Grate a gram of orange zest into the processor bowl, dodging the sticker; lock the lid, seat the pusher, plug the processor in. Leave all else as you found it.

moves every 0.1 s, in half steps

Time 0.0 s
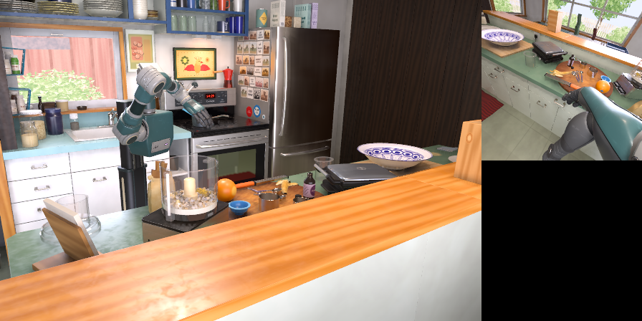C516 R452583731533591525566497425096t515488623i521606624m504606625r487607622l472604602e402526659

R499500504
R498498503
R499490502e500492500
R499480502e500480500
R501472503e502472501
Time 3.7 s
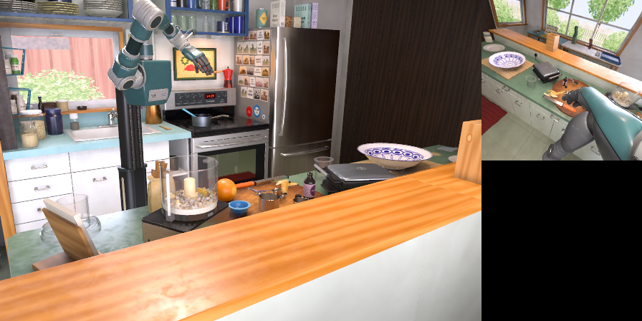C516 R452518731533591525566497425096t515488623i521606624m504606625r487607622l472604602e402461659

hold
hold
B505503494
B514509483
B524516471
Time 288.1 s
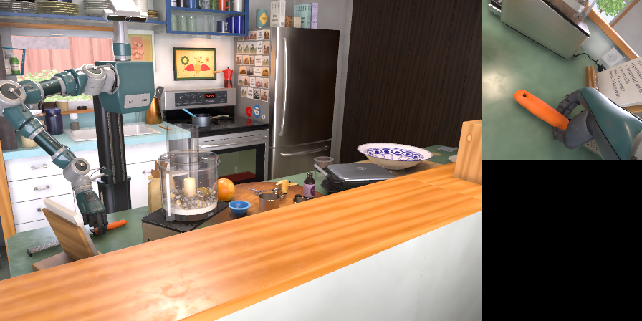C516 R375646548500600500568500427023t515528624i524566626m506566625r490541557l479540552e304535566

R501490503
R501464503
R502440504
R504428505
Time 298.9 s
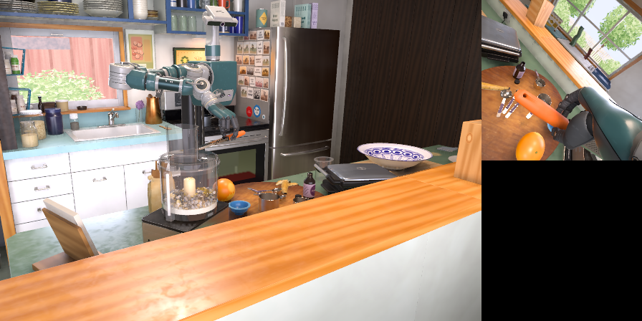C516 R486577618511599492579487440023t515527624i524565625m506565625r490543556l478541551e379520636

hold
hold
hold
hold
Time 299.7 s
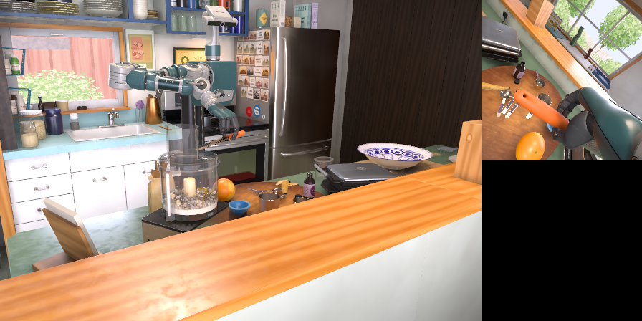C516 R486577618511599492579487440023t515527624i524565625m506565625r490543556l478541551e379520636

hold
hold
hold
R517494521500484500500
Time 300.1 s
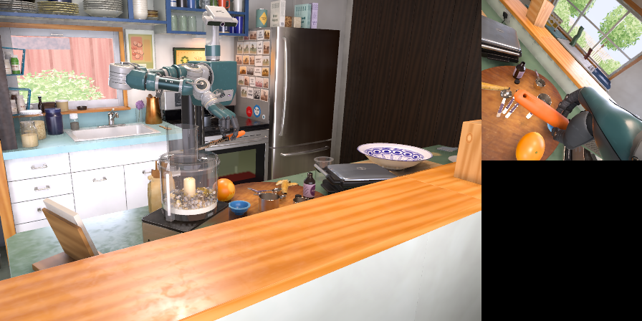C516 R486577618511599492579487440023t515527624i524565625m506565625r490543556l478541551e379520636

R534488539500468500500
R539488545500464500500
R541488544500464500500
R541488544500462500500
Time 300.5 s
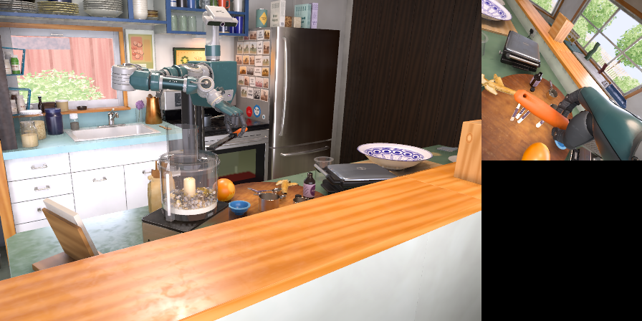C516 R493575625512599495590487459023t515527624i524565625m506565625r490543556l478541551e384522632

R538488544500462500500
R536490543499462502500
R534492539500464500500
R527498532500464500500
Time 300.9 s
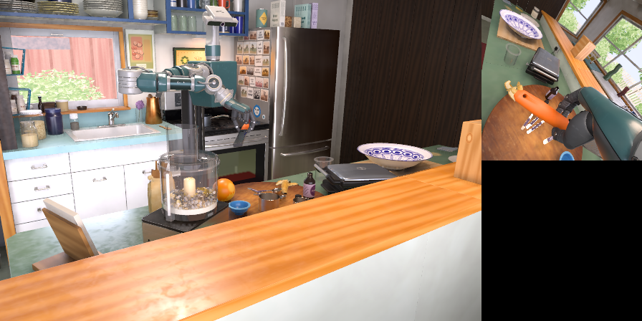C516 R502573635512599499599488490023t515527624i524565625m506565625r490543556l478541551e391525626

R521502526500464500500
R517504521500462500500
R514506519498462499500
R511508517498464499500
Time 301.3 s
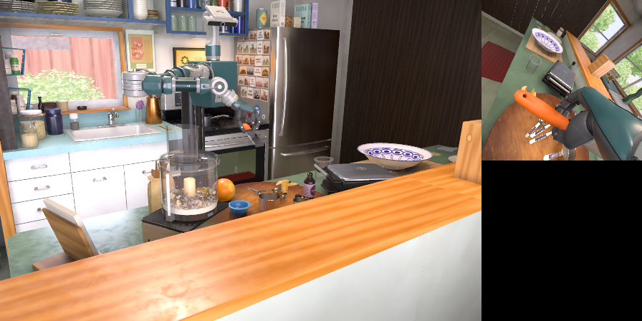C516 R506574639512599502598488518023t515527624i524565625m506565625r490543556l478541551e396527622

R509508516500464500500
R508510513500464500500
R508512513499462502500
R508512513499462502500
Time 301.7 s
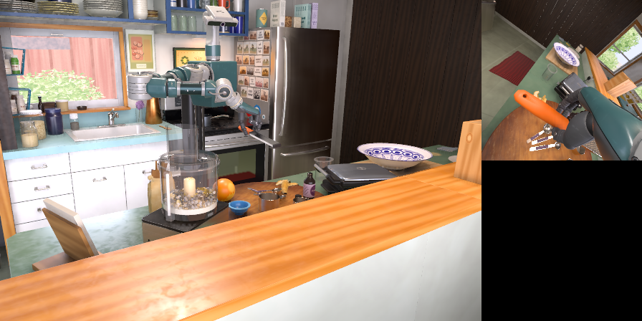C516 R508577641510599505589489544023t515527624i524565625m506565625r490543556l478541551e402529619

R508512513500464500500
R507514514499464502500e529504486
R506516516497462501500e533504486
R506516513498462499500e534514489
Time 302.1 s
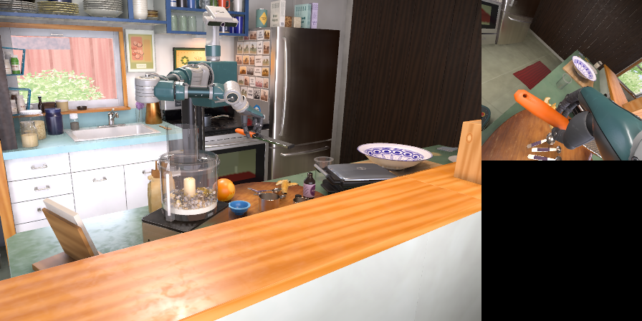C516 R510580644508599507573490568023t515527624i524565625m506565625r490543556l478541551e410531616

R506520513500464500500
R504522515499464502500
R504524515497464501500
R503524517497464501500
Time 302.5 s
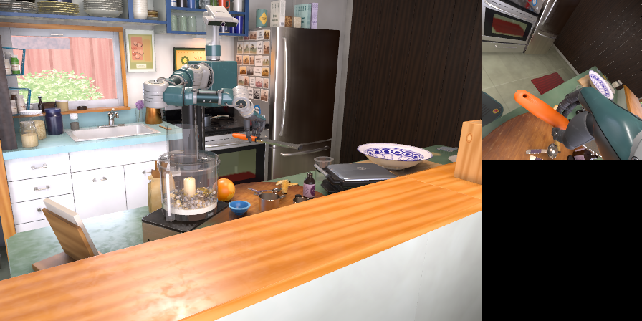C516 R511585646505600508551490585023t515527624i524565625m506565625r490543556l478541551e418535614

R502524516499462502500
R502526516499462502500
R502528516498464499500
R502530516498464499500e541512496
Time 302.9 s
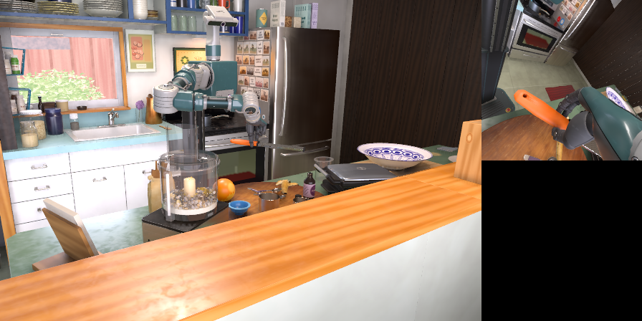C516 R512591649503600509525491596023t515527624i524565625m506565625r490543556l478541551e427540613

R502532516497464501500
R501536517497464501500
R498540518496462499500
R497544515496462499500
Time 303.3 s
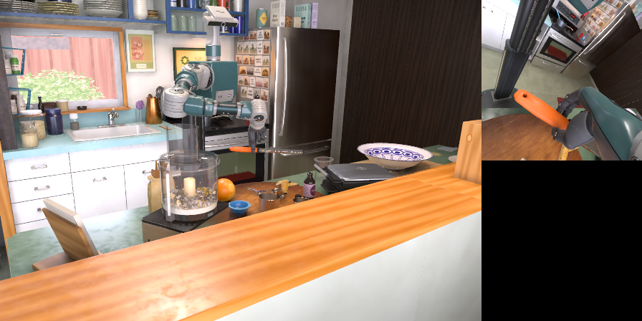C516 R512598652500600508501492600023t515527624i524565625m506565625r490543556l478541551e437543613

R494546516496464499500
R494548516494464498500
R496548517494464498500
R496548517496464499500
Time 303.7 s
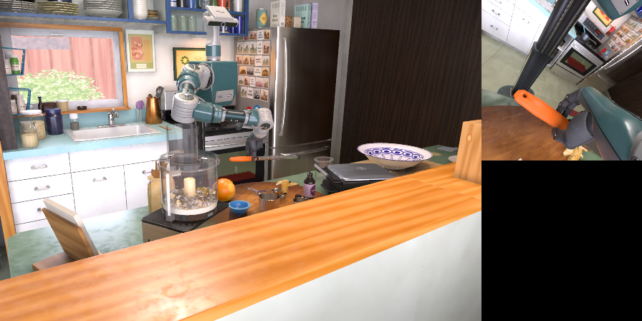C516 R511610655500600504470496595023t515527624i524565625m506565625r490543556l478541551e445548614

R496546517496464499500e536514507
R494548516494464498500
R494544516495466497500
R497526512498478499500
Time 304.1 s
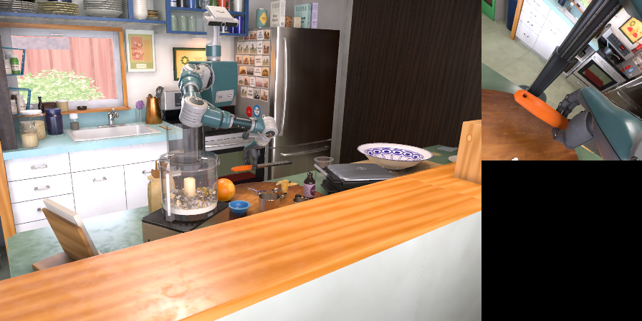C516 R510621657500600500445500584023t515527624i524565625m506565625r490543556l478541551e452552616

R498508506
hold
hold
hold
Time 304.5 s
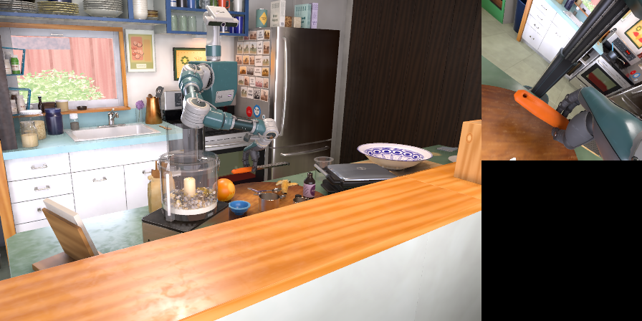C516 R510622658500600500442500582023t515527624i524565625m506565625r490543556l478541551e453553617

R501498503
hold
hold
hold
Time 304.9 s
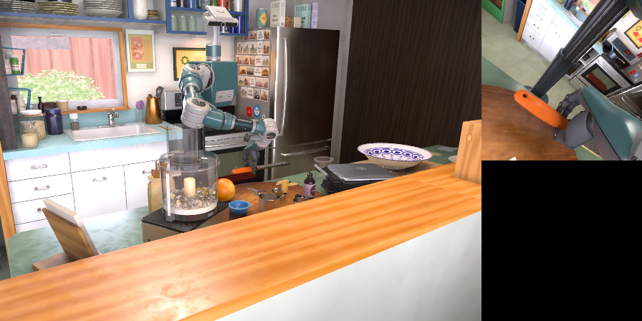C516 R510622658500600500443500582023t515527624i524565625m506565625r490543556l478541551e453553617

hold
hold
hold
hold
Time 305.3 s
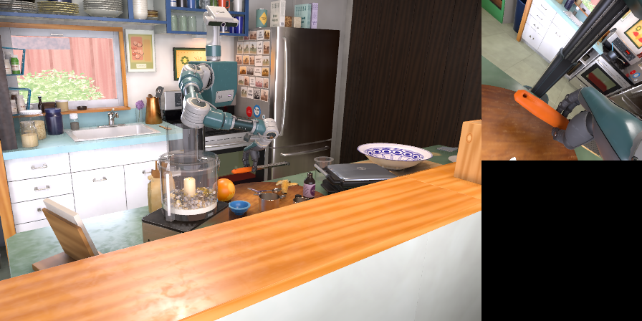C516 R510622658500600500443500582023t515527624i524565625m506565625r490543556l478541551e453553617

Rt503515496m500493497
hold
hold
hold
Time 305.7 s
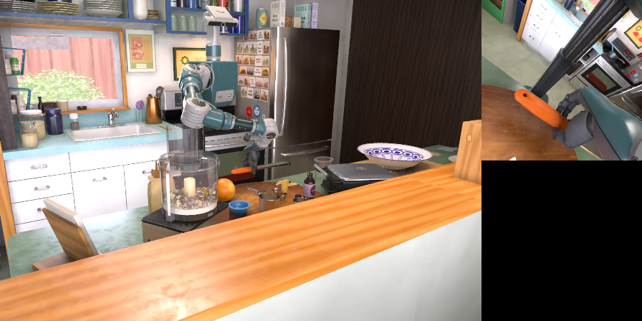C516 R510622658500600500443500582023t516527624i524565625m507565625r490543556l478541551e453553617

hold
hold
hold
hold
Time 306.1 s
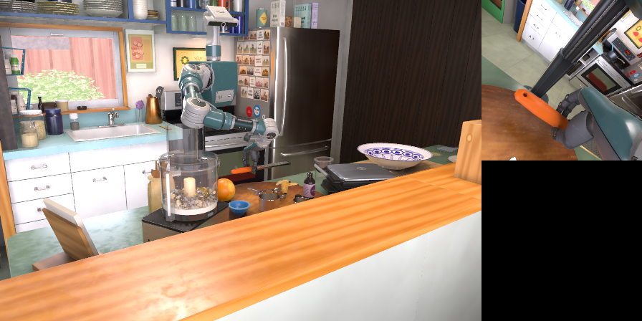C516 R510622658500600500443500582023t516527624i524565625m507565625r490543556l478541551e453553617

hold
hold
hold
Rt500515496
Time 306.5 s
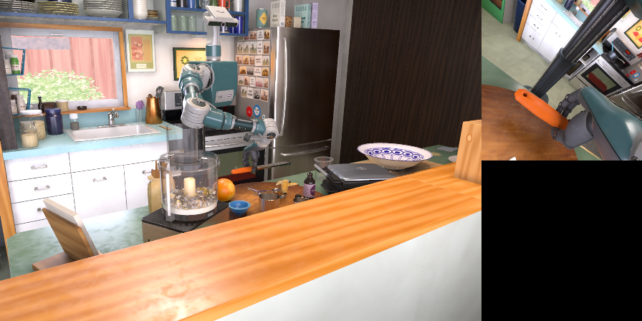C516 R510622658500600500443500582023t516527624i524565625m507565625r490543556l478541551e453553617

R501502503
R499522504498500499500
R497540505
R498548503
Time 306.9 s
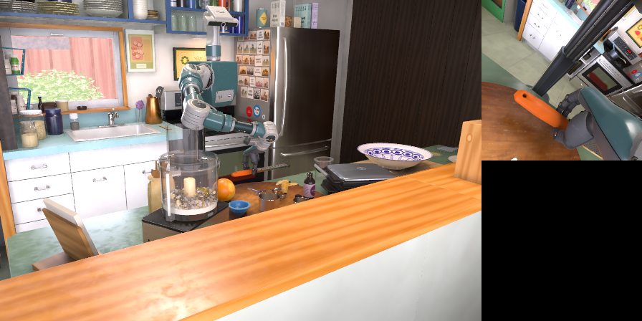C516 R510627658500600500442500582023t515527624i524565625m507565625r490543556l478541551e454555617

R498548503
R498544503
R499536504
R499526504
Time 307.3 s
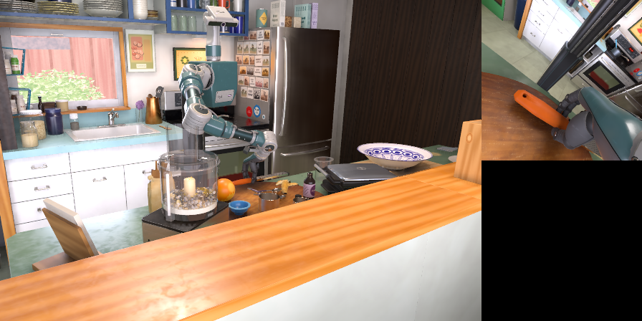C516 R509636658500600500443500582023t515527624i524565625m507565625r490543556l478541551e455560619

R498518503t501511497i499495499m499496498e503502502
R499508502t500503500i500499500m500499500
Rt500499500i500501500m500501500
Rt500499500i500501500
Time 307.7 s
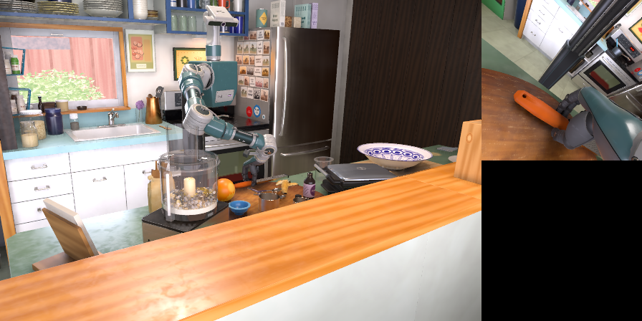C516 R509639658500600500443500582026t515526625i524566626m507566625r490543556l478541551e455560620

Rt500498500i500502500m500502500
Rt500498500i500502500m500502500
Rt500494500i500506500m500506500r500499502l500500502
Rt500494500i500507500m500507500r500498504l500499503
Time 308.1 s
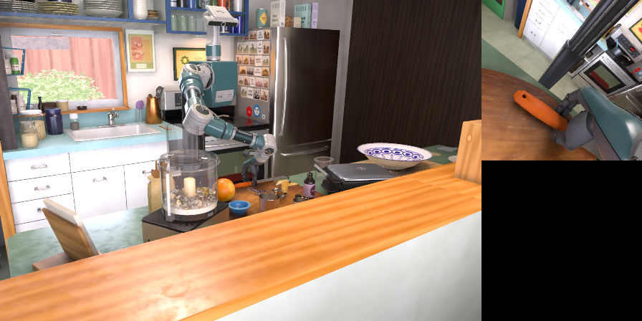C516 R509639658500600500443500582030t515523625i524568625m507568625r490543556l478541551e455560620

Rr500499503
Rr500499506l501498505
Rl500500503
Rr500499505l500500503
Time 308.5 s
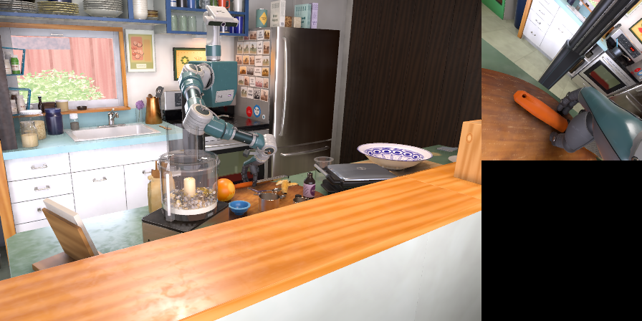C516 R509639658500600500443500582042t515518625i524575626m507575625r490541563l478539557e455560620

Rr500500502
Rr500500502l501500502
hold
hold
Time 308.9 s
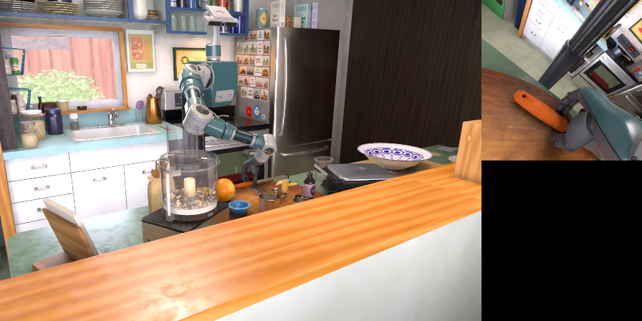C516 R509639658500600500443500582042t515518625i524575626m507575625r490540566l478540559e455560620

Rl500499501
hold
hold
hold
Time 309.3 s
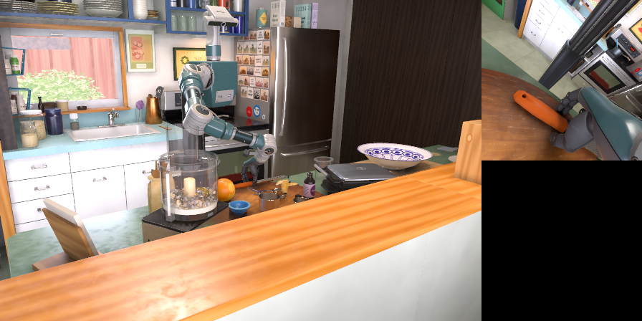C516 R509639658500600500443500582042t515518625i524575626m507575625r490540566l478539560e455560620

Rl501500500
hold
hold
R501470503
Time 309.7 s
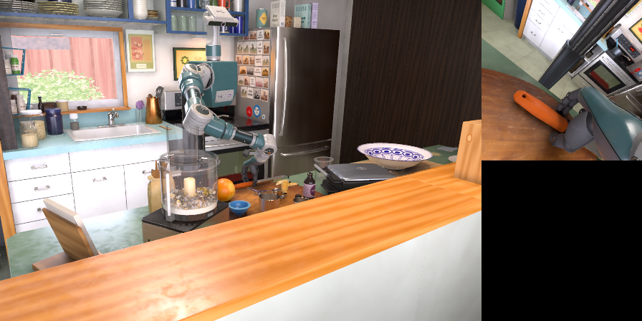C516 R509639658500600500443500582042t515518625i524575626m507575625r490540566l479539560e455560620

R501440503i500501500m499501500
R504428505500504500500
R512426508500510500500t500498500i500503500m500503500
R531430515502518501500t500497500
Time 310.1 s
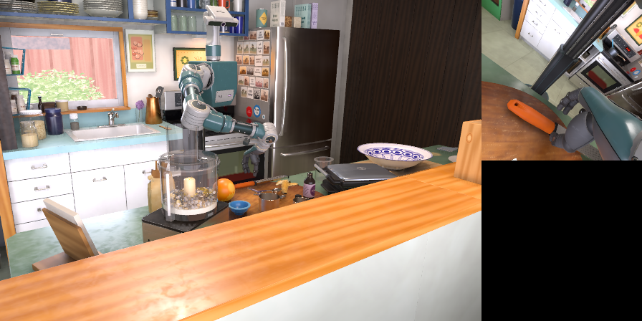C516 R511625659501600500445501584043t515518625i524576626m506576625r490540566l479539560e453555617

R547434519503526502500t500498500e519478496
R557442523506532502500t500496500i500504500m500504500e523482498
R560450525506536502500t500498500i500502500m500502500
R560454525506536502500t500494500i500505500m500505500
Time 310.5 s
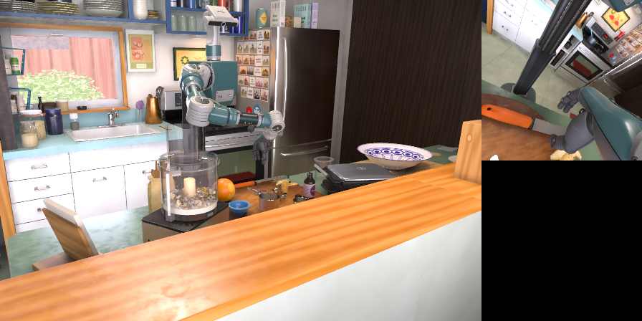C516 R522612663500600503466497594051t515514625i524580626m506580625r490540566l479539560e458551617

R560454525504536501500t500498500i500502500m500502500
R560458528504536501500t500494500i500506500m500506500
R562460529504536501500t500498500i500502500m500502500
R565462532503536499500t500493500i500506500m500506500e530490506
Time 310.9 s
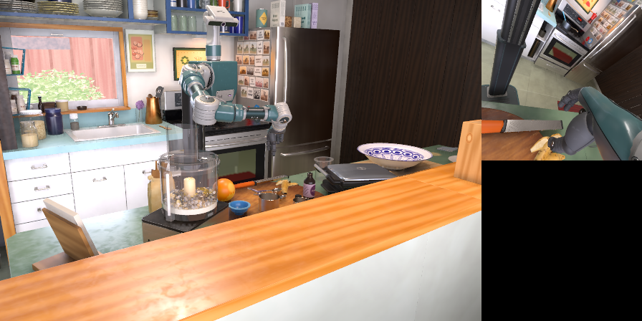C516 R536602668500600507493493599061t515509625i524585626m507585625r490540566l479539560e464550618

R565468532503536499500t500497500i500502500m500502500e530488506
R567472533503536499500t500493500i500507500m500507500
R568474535503536499500t500497500i500503500m500503500
R569478537503536499500t500494500i500506500m500506500
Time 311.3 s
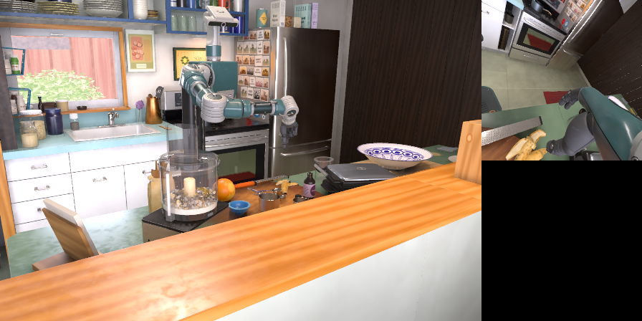C516 R551596675502600509520491598073t515503625i524591626m507591625r490540566l479539560e472548620

R571482538501536498500
R572486540501536498500t500495500i500506500m500506500e543488519
R573490542501536498500
R575492543499536497500t500496500i500504500m500505500
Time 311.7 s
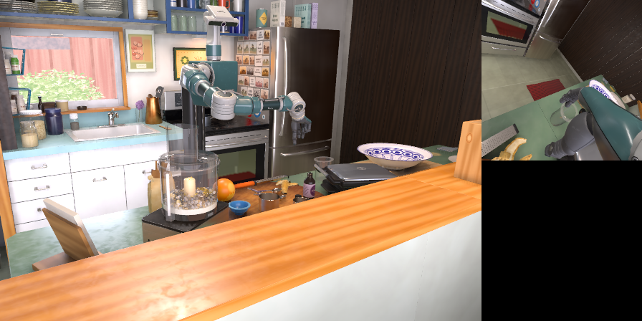C516 R567593683504599509546490588084t515497625i524597626m507596625r490540566l479539560e482546625

R577494544498538499500t500496500i500503500
R575494545498536499500t501495500i500504500m500504500
R575494545499536497500m500503500
R575496545499536497500t500496499i500503499m500504500e554482541
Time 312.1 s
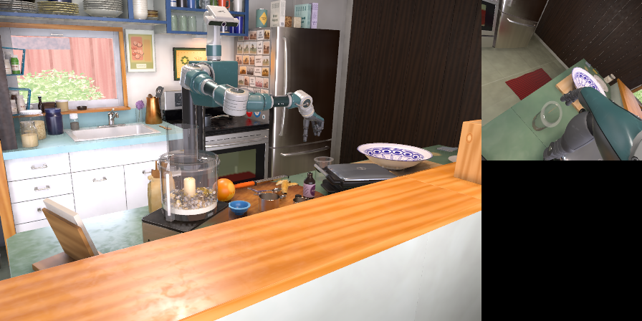C516 R584591692507599508568490572094t515492624i524602626m507601625r490540566l479539560e493543632

R577496544498536499500e559478549
R577494544498536499500t500496499i500504499m500504500e559480556
R572494540498534499500e553482557
R543498526498522499500
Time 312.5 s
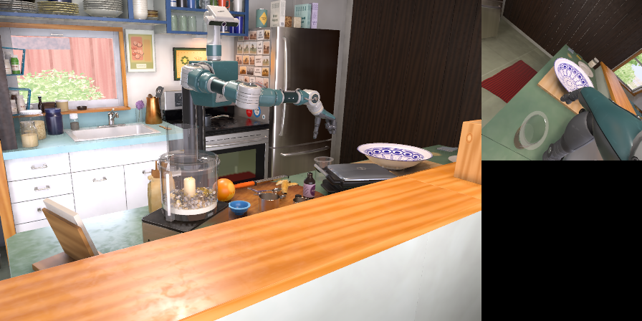C516 R601590701508599505585490552096t515488623i524603625m507605625r490540566l479539560e506539644

hold
R498500499
hold
hold
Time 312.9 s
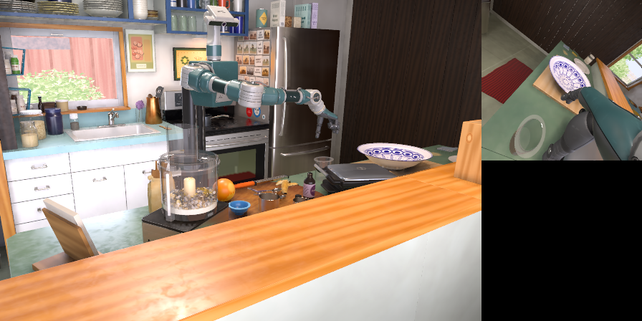C516 R603590702509599505587490549096t515488623i524604625m507606625r490540566l479539560e507538645

hold
hold
hold
Rt500497499i500505498m500502499r500500501
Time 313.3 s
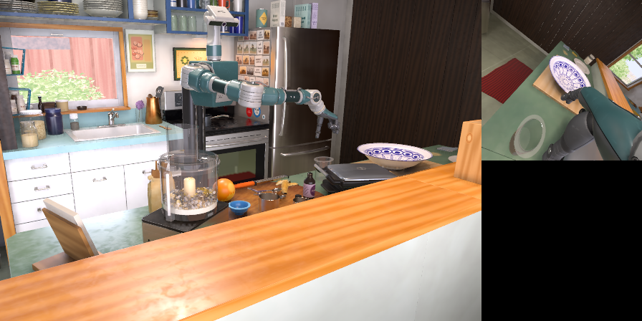C516 R603590702509599504587490549096t515488623i524604625m507606625r490540566l479539560e507538645

Rt499490495i499513493m499508496r500499510l500500502
Rt498483490i498519488m498512492r497521540l499504526
Rt502481487i498520487m498519487r496562546l495535545
Rt500486489i498515487m498513490r497584526l491577527
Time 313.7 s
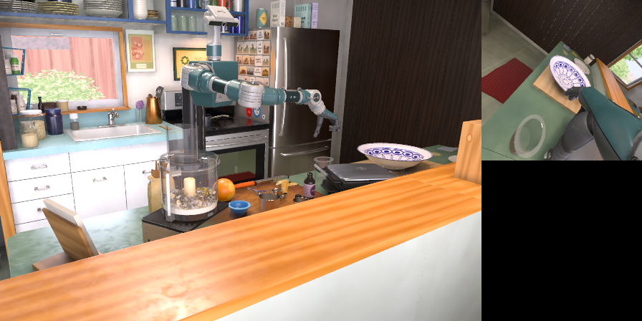C516 R603590702509599504587490549096t514471614i522622615m505619617r487560607l478544588e507538645

Rt502492493m499510493l490580497
Rt499497496m499506495r502529492l494550478
Rr501513493l499516485
Rt498500499m500502498l501504495
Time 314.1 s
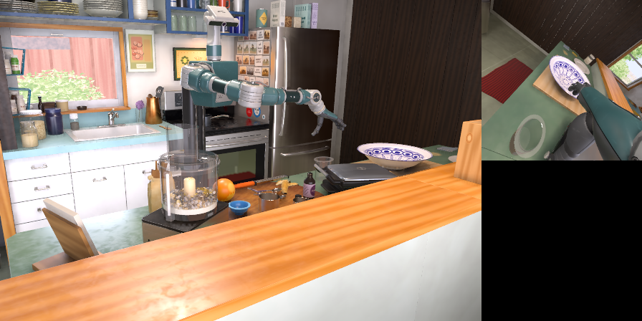C516 R603590702509599504587490549096t515464607i521630607m504630609r487626608l469622587e507538645

Rt500500499
hold
hold
hold
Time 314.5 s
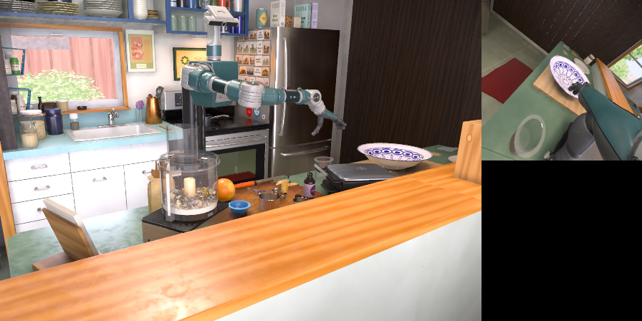C516 R603590702509599504587490549096t515464606i521630607m504630608r487631605l469625584e507538645

hold
hold
hold
hold
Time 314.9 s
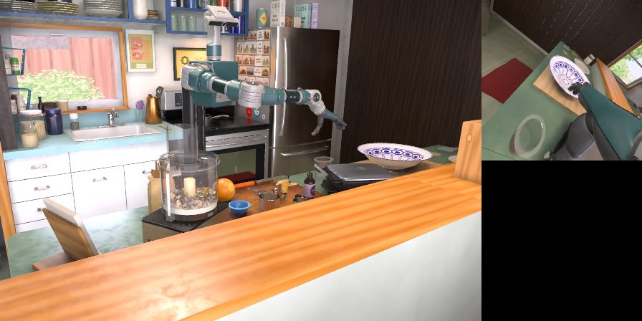C516 R603590702509599504587490549096t515464606i521630607m504630608r487631605l469625583e507538645

hold
hold
hold
hold
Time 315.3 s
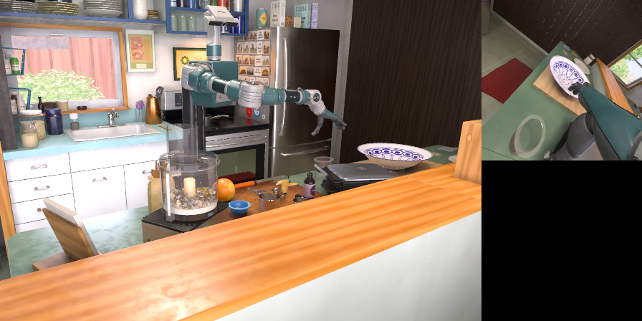C516 R603590702509599504587490549096t515464606i521630607m504630608r487631605l469625583e507538645

hold
hold
hold
hold
